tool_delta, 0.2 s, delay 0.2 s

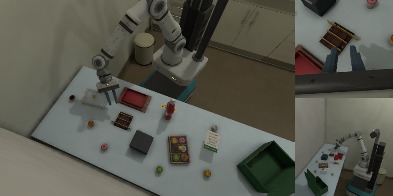R -165 813 401, 23 72 -65, -95 2 -30, 23. Base. Camera 1618, 2 88 47, 100 -3 0

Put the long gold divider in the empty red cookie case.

R512502528527505478500
